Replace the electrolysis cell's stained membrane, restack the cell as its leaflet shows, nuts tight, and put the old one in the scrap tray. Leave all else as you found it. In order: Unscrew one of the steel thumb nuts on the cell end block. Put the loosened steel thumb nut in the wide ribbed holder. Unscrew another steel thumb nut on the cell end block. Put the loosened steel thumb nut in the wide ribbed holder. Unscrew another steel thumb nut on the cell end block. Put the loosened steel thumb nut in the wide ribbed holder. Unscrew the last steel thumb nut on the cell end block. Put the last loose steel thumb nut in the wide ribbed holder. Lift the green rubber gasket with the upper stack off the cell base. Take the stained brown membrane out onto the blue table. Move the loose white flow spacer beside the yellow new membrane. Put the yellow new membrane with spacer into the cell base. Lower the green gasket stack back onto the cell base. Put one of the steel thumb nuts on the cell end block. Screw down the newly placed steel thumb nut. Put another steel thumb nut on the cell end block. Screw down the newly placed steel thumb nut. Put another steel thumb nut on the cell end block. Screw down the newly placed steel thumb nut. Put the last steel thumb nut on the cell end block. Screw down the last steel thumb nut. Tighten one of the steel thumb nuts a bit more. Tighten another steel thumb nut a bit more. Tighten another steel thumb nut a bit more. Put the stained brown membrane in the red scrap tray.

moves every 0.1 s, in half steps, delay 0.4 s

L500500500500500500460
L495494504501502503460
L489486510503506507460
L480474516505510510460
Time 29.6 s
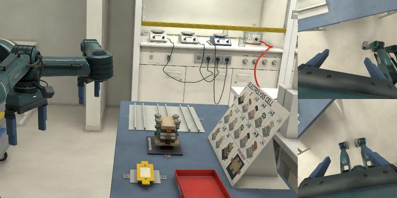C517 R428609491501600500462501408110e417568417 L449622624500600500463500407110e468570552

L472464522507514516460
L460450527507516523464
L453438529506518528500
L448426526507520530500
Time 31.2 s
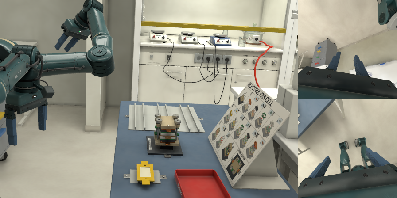C517 R428609491501600500462500408110e417568417 L418570630438577516445471421042e468567559

L486420420497484527500
L494428411498480522500
L499434405497478519500
L505444399498476518500
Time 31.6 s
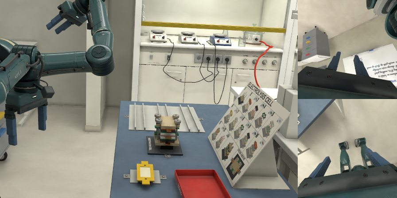C517 R428609491501600500462500408110e417568417 L412550617421561509458459419042e468566558

L511456396498474515500e499510471
L518468393498474511500
L522478391500474507500
L527490394501474503500
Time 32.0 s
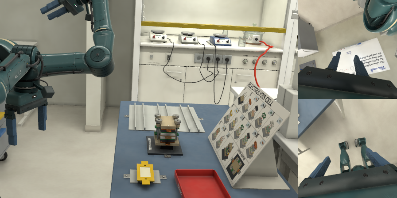C517 R428609491501600500462500408110e417568417 L411535599412548497476452415042e468567554

L529502402500474500500e502528501
L530508410500474496500e506560580
L533516421502476494500e500572661
L534524431502480494500e484554675
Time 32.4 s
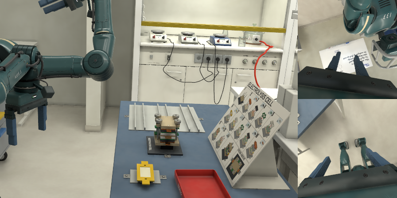C517 R428609491501600500462500408110e417568417 L415529576411542481495451413042e468569548

L537532431503480492500e472526646
L542544422505478489500e466506618
L552558422506476483500e466500595
L556570429508478479500e470494573
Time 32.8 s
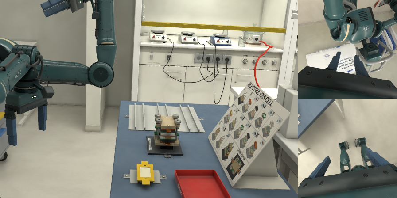C517 R428609491501600500462501408110e417568417 L421531558417545467508452413042e468579561

L557580439510480476500e475494555
L558586449511484471500e477494544
L558592464512488470500e478494538
L557598477513490468500e477500540
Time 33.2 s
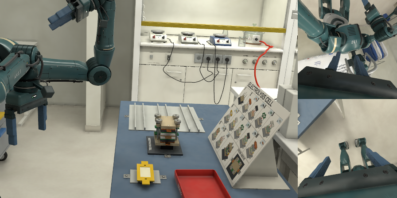C517 R428609491501600500462501408110e417567417 L431541543427554458516454413042e462582586

L557602489516494467500e479500534
L555600499517498466500e479502534
L551598509517504466500e475490536
L547594520519506467500e470482540
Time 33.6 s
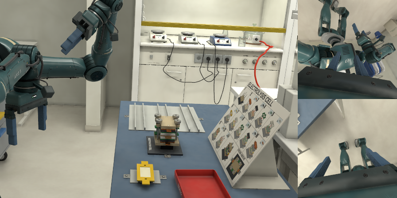C517 R428609491501600500462501408110e417567417 L443559533443570457516459410042e457581596

L541586528519510467500e467476541
L537586535518514468500e467486541
L535580539516518470500e471494531
L531572541517520473500
